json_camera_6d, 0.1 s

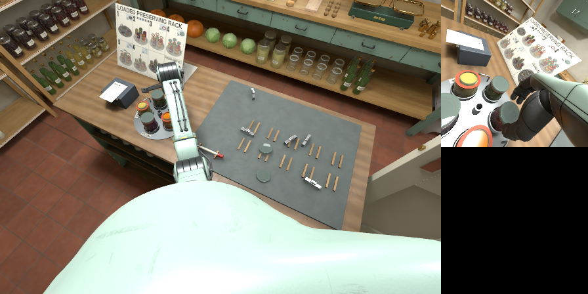R -220 -222 933, 0 50 86, -27 -83 49, 60, tips 20 16 149, 31 95 150, 9 95 150, -13 48 79. Head -17 60. Camera 796, 0 -50 -87
{"arm": {"position": [-0.220, -0.222, 0.933], "rotation": [-0.963, 0.234, -0.135, -0.270, -0.832, 0.485], "gripper": 0.060, "thumb": [0.020, 0.016, 0.149], "index": [0.031, 0.095, 0.150], "middle": [0.009, 0.095, 0.150], "ring": [-0.013, 0.048, 0.079]}, "head": [-0.289, 1.050]}

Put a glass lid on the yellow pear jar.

{"arm": {"position": [-0.210, -0.223, 0.914], "rotation": [-0.972, 0.205, -0.118, -0.236, -0.839, 0.490], "gripper": 0.067, "thumb": [0.020, 0.011, 0.149], "index": [0.030, 0.100, 0.150], "middle": [0.009, 0.100, 0.150], "ring": [-0.014, 0.049, 0.079]}, "head": [-0.289, 1.050]}
